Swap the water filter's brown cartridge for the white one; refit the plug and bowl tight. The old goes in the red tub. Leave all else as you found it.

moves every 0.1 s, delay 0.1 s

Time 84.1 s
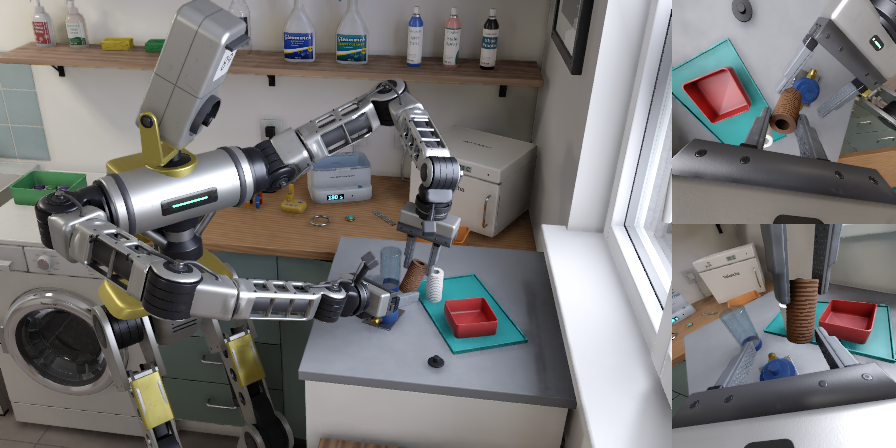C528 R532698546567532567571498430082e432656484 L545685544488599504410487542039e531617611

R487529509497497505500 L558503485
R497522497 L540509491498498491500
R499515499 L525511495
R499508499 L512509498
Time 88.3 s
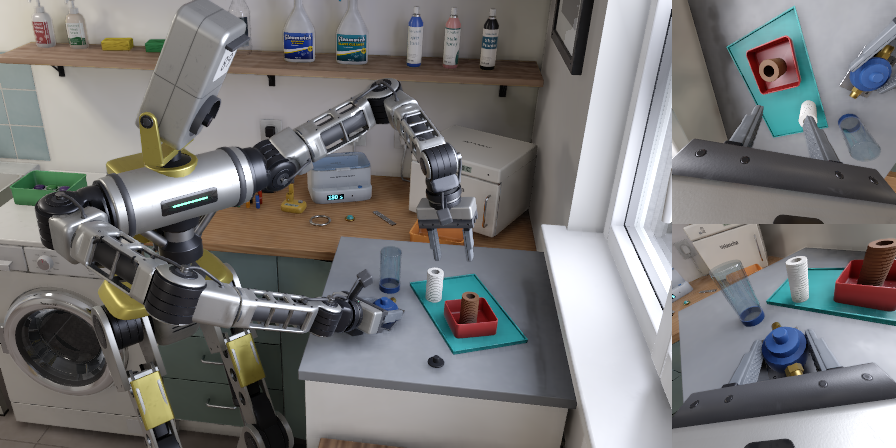C528 R527711549562539568574500433058e433659486 L560682555519598499409518537057e529620622

L485515525501499509500e500544522
L491523512501499509500e502532509
L496524505501499509500e502511500
L498520502501499508500e502498496
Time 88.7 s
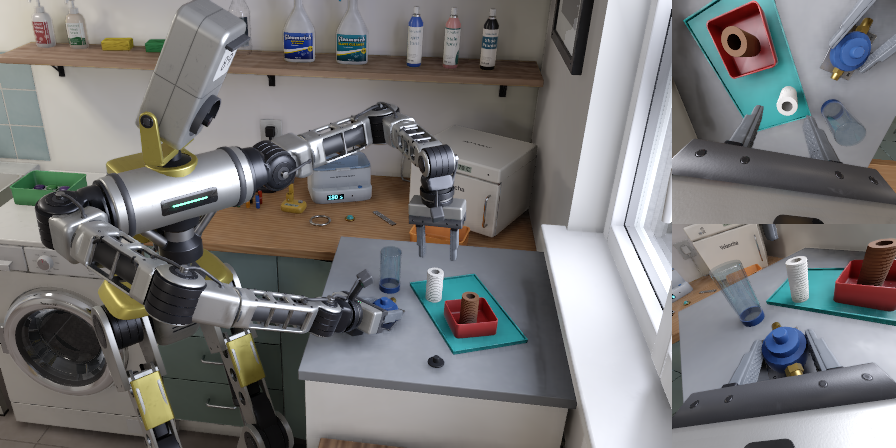C528 R527711549562539568574500433058e433659485 L554689563506600499407506536057e529637632

L499511500
L499504500
L500500500500500500500
hold
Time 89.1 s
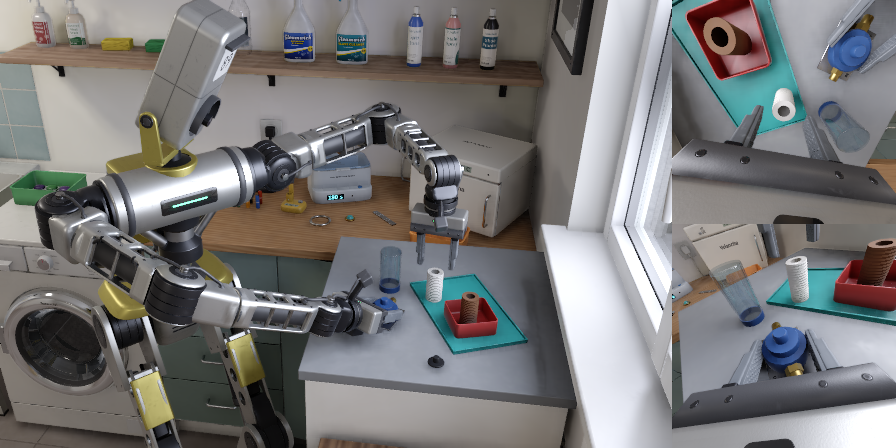C528 R527711549562539568574500433058e433659486 L554693564501600500407500536057e529637631

hold
hold
L500505500
L500511499
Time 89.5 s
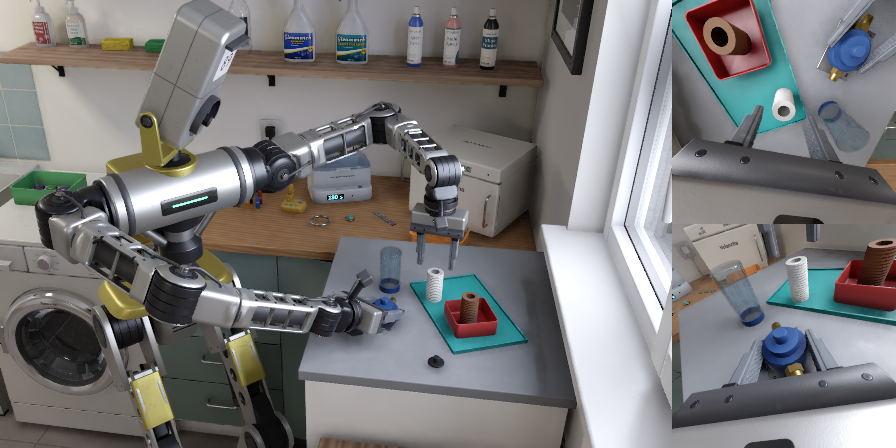C528 R527711549562539568574500433058e433659486 L554694564500600500407500536057e529637631

L500517499
L500518500
L500515500
L500509499
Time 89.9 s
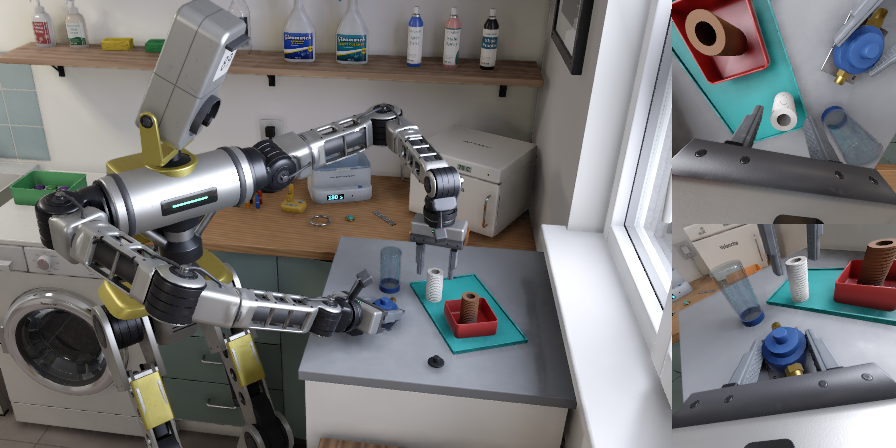C528 R527711549562539568574500433058e433659486 L554700563500600500407500536057e530637631

L500504500
hold
L500500500
L500500499500500500466
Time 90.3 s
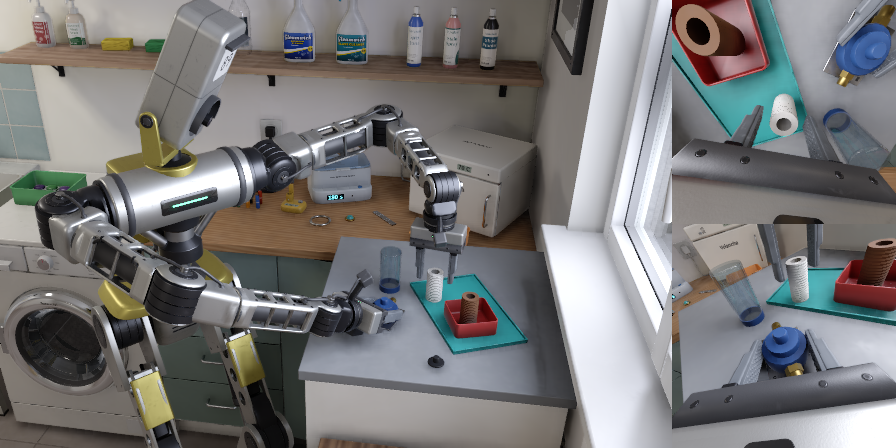C528 R527711549562539568574500433058e433659486 L554702563500600500407500536057e530638631

hold
hold
hold
hold
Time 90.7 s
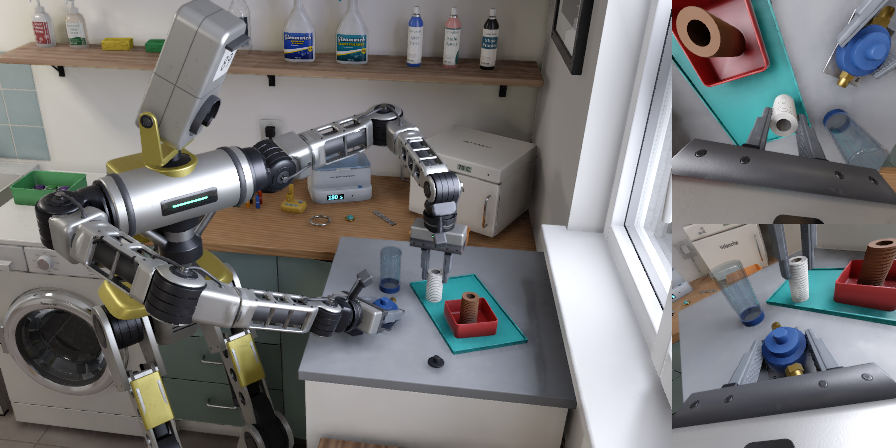C528 R527711549562539568574500433058e433659486 L554702563500600500407500536033e530637630

hold
L500493500
L499486500500501500500
L493477496
L486473492500501500500
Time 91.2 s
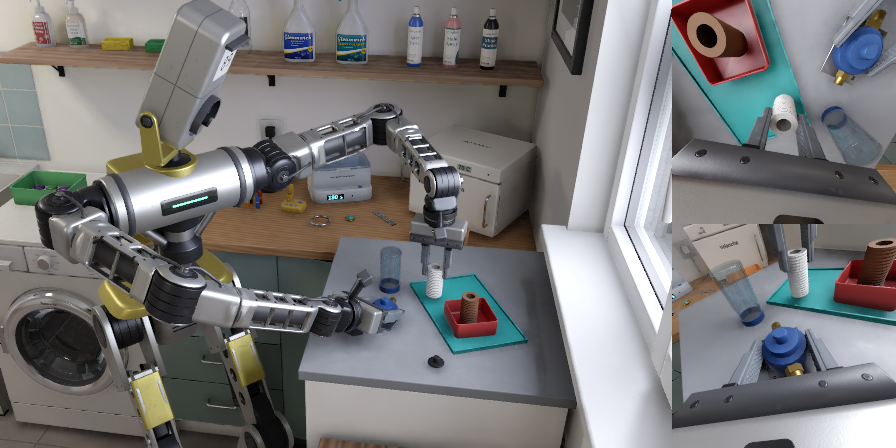C528 R527711549562539568574500433058e433659486 L554698563500600500407500536033e530637631

L475474486500502500500
L466480481
L461487478500501501500
L461492477500501501500
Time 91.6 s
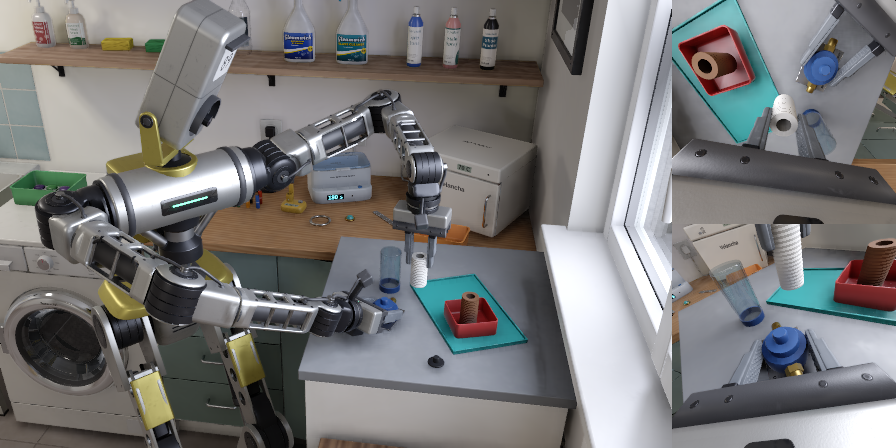C528 R527711549562539568574500433058e433659486 L542688557501600501408501538033e529628628

L463497479
L467500481499501501500
L477505487
L488508493
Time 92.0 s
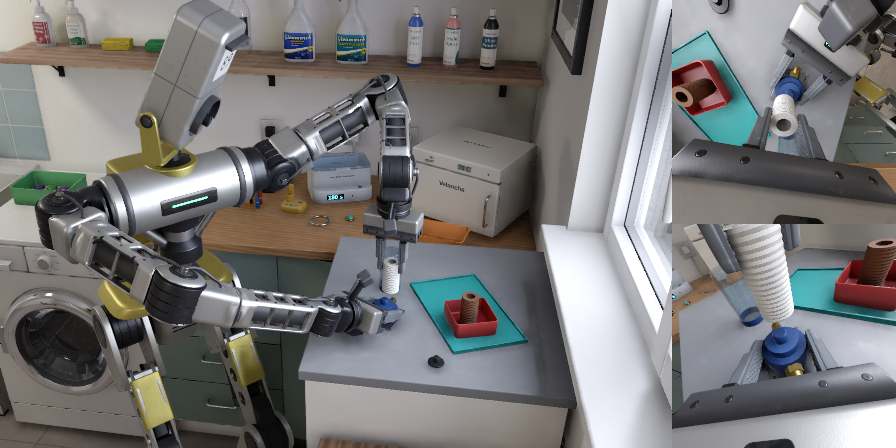C528 R527711549562539568574500433058e433659486 L527687548500600500408500540033e528617619

L495506497
hold
hold
hold
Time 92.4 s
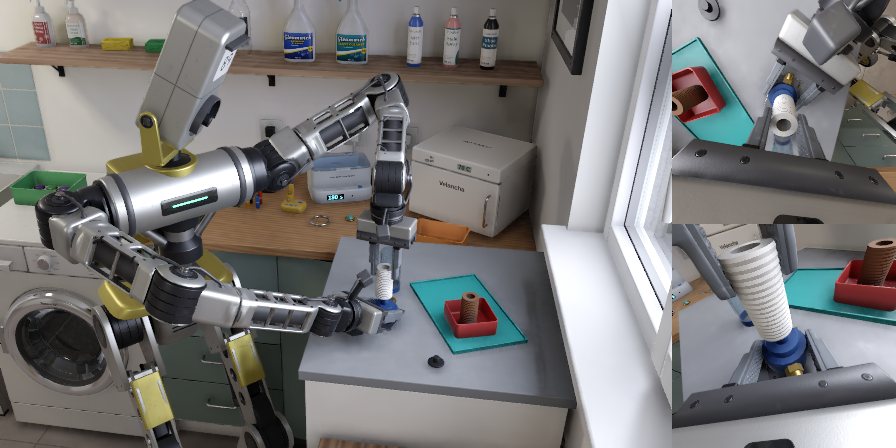C528 R527711549562539568574500433058e433659486 L525689547500600500408500540033e529615617

L501504500
L501508500
L501510500
L500510500
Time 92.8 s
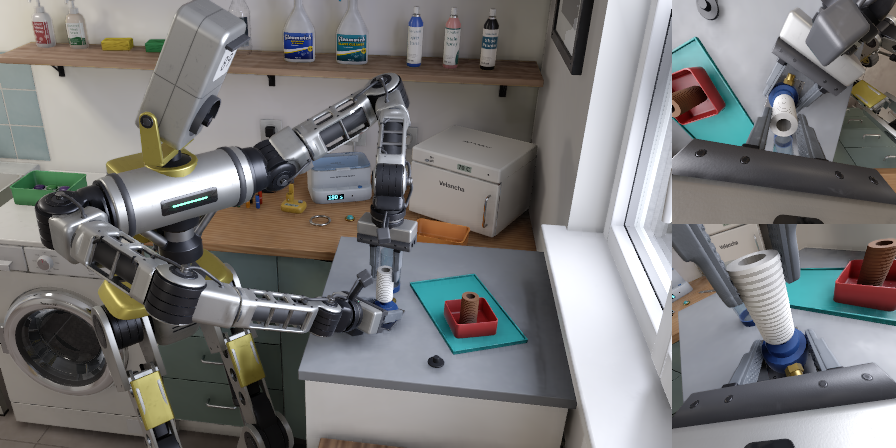C528 R527711549562539568574500433058e433659486 L525691547500600500408500540033e529616617

L500510500
L499513500500500500500
L499515500
L500515500
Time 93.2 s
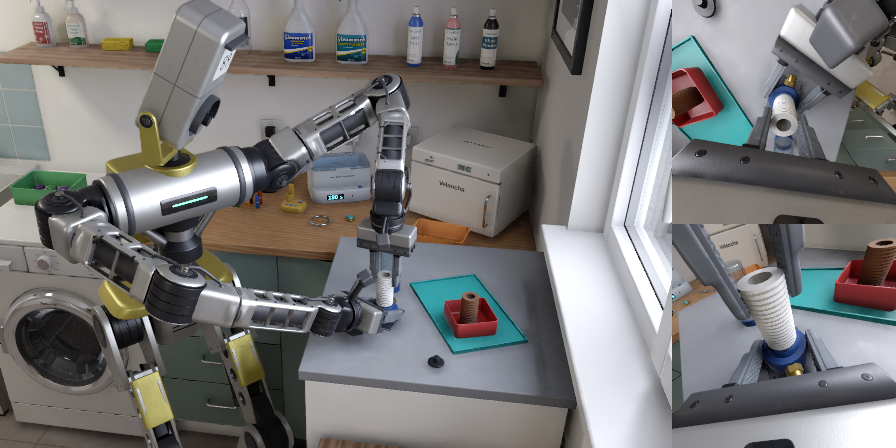C528 R527711549562539568574500433058e433659486 L525694547501600500408500540033e530616615

L500514501
hold
hold
L500510501
L500507501
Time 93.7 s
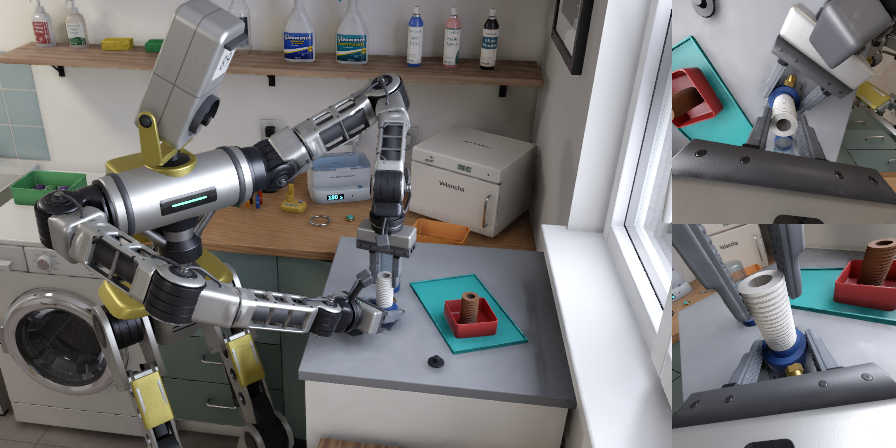C528 R527711549562539568574500433058e433659486 L525694547501600500408501540033e530616615

L500503500
L500500500
L500499500
hold
